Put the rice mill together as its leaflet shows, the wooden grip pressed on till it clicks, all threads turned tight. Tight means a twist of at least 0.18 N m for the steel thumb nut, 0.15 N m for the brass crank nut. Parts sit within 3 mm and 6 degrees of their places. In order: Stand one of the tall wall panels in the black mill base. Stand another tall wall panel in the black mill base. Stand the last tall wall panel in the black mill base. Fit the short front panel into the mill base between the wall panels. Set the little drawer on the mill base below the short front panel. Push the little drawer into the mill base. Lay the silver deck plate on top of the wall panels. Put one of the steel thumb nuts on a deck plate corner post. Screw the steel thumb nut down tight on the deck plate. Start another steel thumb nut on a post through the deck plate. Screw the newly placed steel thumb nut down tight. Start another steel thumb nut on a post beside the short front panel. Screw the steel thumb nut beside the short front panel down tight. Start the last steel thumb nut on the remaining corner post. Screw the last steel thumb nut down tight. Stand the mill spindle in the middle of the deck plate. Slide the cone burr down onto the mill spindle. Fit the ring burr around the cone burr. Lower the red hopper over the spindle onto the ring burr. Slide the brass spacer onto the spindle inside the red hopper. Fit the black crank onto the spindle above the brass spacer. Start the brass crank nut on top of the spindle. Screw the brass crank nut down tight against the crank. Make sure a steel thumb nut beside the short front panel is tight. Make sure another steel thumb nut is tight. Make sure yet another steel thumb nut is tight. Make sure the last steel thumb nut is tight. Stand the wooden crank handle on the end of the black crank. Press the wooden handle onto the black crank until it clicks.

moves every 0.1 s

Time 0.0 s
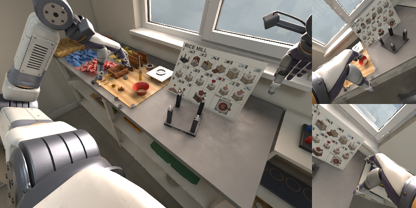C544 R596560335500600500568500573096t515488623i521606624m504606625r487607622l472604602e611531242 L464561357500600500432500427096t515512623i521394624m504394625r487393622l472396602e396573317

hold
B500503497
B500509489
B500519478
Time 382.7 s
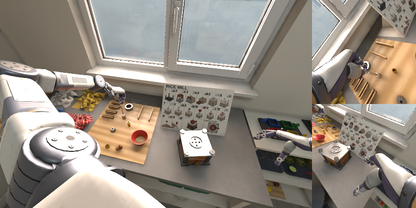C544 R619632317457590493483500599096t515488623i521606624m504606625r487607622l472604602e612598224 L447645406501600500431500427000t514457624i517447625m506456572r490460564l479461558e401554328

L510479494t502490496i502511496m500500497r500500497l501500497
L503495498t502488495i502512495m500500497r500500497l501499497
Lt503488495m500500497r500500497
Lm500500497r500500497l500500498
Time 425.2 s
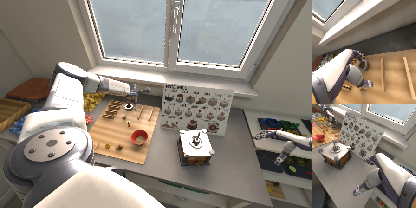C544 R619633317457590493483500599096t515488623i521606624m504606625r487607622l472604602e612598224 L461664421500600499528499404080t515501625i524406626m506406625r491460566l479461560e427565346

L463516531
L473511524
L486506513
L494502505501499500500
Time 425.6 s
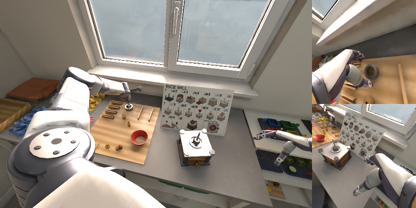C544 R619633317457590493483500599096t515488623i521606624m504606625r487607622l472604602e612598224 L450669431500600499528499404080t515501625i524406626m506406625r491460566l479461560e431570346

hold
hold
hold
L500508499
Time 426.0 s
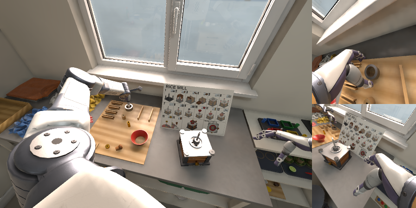C544 R619633317457590493483500599096t515488623i521606624m504606625r487607622l472604602e612598224 L450669431500600500529500404080t515501625i524406626m506406625r491460566l479461560e431570347

L500515499
L500521498
L500521499
L500518499
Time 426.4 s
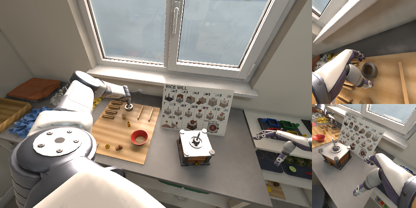C544 R619633317457590493483500599096t515488623i521606624m504606625r487607622l472604602e612598224 L449676430500600500529500404080t515501625i524406626m506406625r491460566l479461560e435574347

L501514500
L500507501
hold
hold
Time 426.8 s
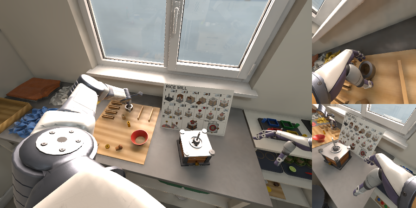C544 R619633317457590493483500599096t515488623i521606624m504606625r487607622l472604602e612598224 L450680430500600500529500404080t515501625i524406626m506406625r491460566l479461560e437578347

L500500500
hold
Lt500489500i500510500m500512500
hold
Lt500489500i500510500m500512500
Lt500490500i500510500m500511500
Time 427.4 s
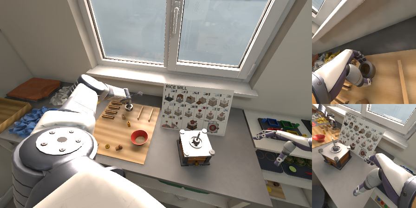C544 R619633317457590493483500599096t515488623i521606624m504606625r487607622l472604602e612598224 L450680430500600500529500404059t515490625i524416626m506417625r491460566l479461560e437578347

Lt500490500i500510500m500505500
Lt500498499i499499499m500502499
Lt501489499i499501499m500505498r499500498l500500498
Lt502481497i499506499m500509497r500500497
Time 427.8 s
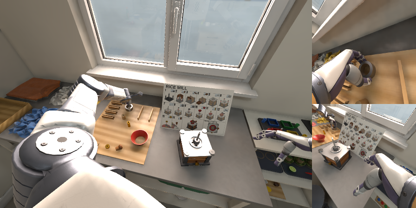C544 R619633317457590493483500599096t515488623i521606624m504606625r487607622l472604602e612598224 L450680430500600500529500404055t515489624i524419625m506419625r490460566l479461559e437578347

Lt501479497i499508499m500510497l500500497
Lt501477496i499511499m500513497r500500497
Lm500514498r500500497l501499497
Li499511499
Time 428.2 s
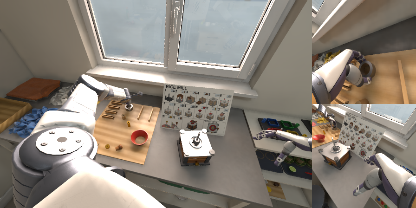C544 R619633317457590493483500599096t515488623i521606624m504606625r487607622l472604602e612598224 L450680430500600500529500404052t515487624i524420625m506420625r490460561l479460555e437578347

Lr500500497l501499498
L500497500l500500498
L501486499r500499497l500500498e493485502
L504474496e484477501
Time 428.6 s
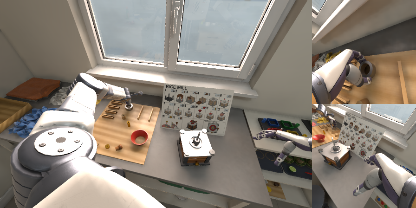C544 R619633317457590493483500599096t515488623i521606624m504606625r487607622l472604602e612598224 L450677430500600500529500404052t515488624i524420625m506420626r491459558l479460553e436576347

L517468485l500499498
L531468473r499499498
L543471465
L544473463
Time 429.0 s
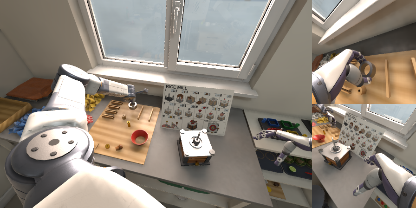C544 R619632317457590493483500599096t515488623i521606624m504606625r487607622l472604602e612598224 L462665420500600500529501404052t515487624i524420625m506420626r490458556l479459551e428567346

L545475463t500477496m499513496r500498499l500499500
L544476464e497490500
L545476463e503491503
L544476462
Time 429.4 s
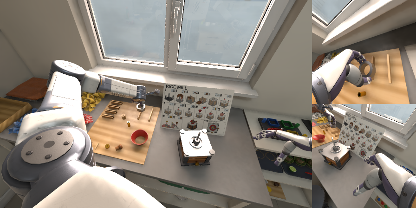C544 R619632317457590493483500599096t515488623i521606624m504606625r487607622l472604602e612598224 L478656406500600501529501404052t515488624i523420625m506421625r490457556l478458551e426562345

L545476463
L545476463
L545477463
L544477463e521496509
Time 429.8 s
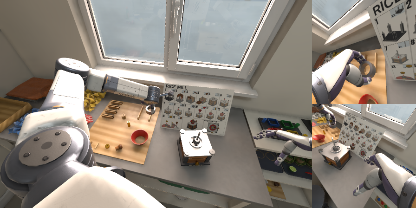C544 R619632317457590493483500599096t515488623i521606624m504606625r487607622l472604602e612598224 L495647392500600500529500404052t515488624i523420625m506421625r490457556l478458551e430561347

L544476464e525495510
L544476464e528496510
L544476463e531496510
L544476463
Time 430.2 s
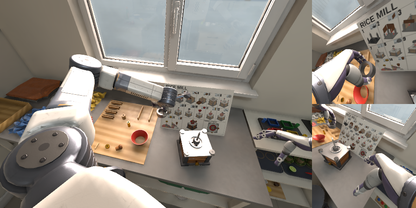C544 R619633317457590493483500599096t515488623i521606624m504606625r487607622l472604602e612598224 L512639378500600500529500404052t515487624i523420625m506421625r490457556l478458551e440560351

L544476463
L544476463
L544476463500500500500e545495506
L544476463e548494504
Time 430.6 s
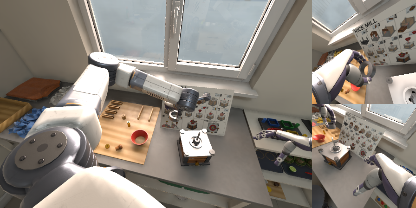C544 R619633317457590493483500599096t515488623i521606624m504606625r487607622l472604602e612598224 L529630364500600500529500404052t515487624i523420625m506421625r490457556l478458551e455559354

L545475463e548494502
L545476463e549496499
L545480463t499477496i500510499m501513497e551494496
L543487463e555488492
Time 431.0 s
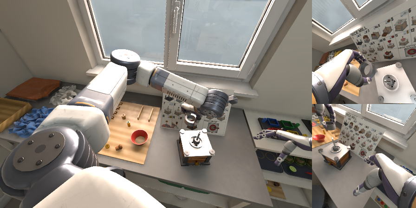C544 R619632317457590493483500599096t515488623i521606624m504606625r487607622l472604602e612598224 L546621350500600500529500404052t514487624i524420625m506420625r490457556l478458551e475557354

L536509469e549495490
L527532477e537512490
L515551488e525526491
L505555496t502477497e513530493
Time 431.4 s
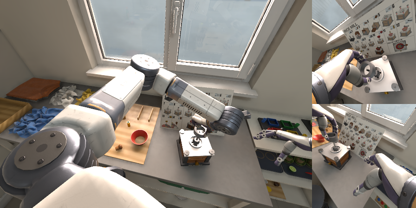C544 R619633317457590493483500599096t515488623i521606624m504606625r487607622l472604602e611598224 L555634342499600500529500404052t513488624i525420625m507420626r490457556l478458551e490560350

L499548500e506525495
L499536500e503520496
L500518500e501510498
Le501504499
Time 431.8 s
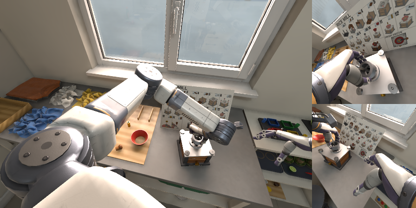C544 R619633317457590493483500599096t515488623i521606624m504606625r487607622l472604602e612598224 L555647342499600500529500404052t514488624i525421625m507420626r490457556l478458551e493568348

hold
hold
hold
Lt503477496
L500499500499500499500
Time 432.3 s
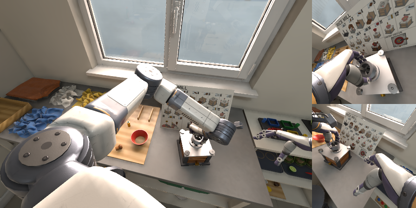C544 R619632317457590493483500599096t515488623i521606624m504606625r487607622l472604602e612598224 L555647342500600500529500404052t515488624i525420625m507421626r490457556l478458551e492568348

L500501500496500498500
L499504501492500497500
L497505502490500497500
L497505503491500497500
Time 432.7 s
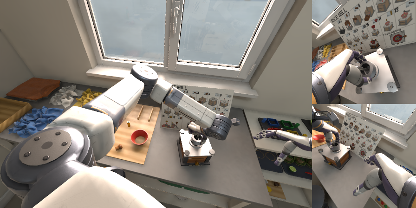C544 R619632317457590493483500599096t515488623i521606624m504606625r487607622l472604602e612598224 L555648342503599490529490405052t515488624i525420625m507420626r490457556l478458551e489569349

L498505502494500498500
L500505502
L500504501
L500502502502500501500
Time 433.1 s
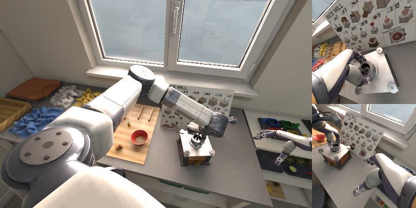C544 R619632317457590493483500599096t515488623i521606624m504606625r487607622l472604602e612598224 L555650343504599487529486405052t515488624i525420625m507420626r490457556l478458551e486570350

L500501500505500502500
L500502498509500503500
L501503497510500503500
L502504498508500502500
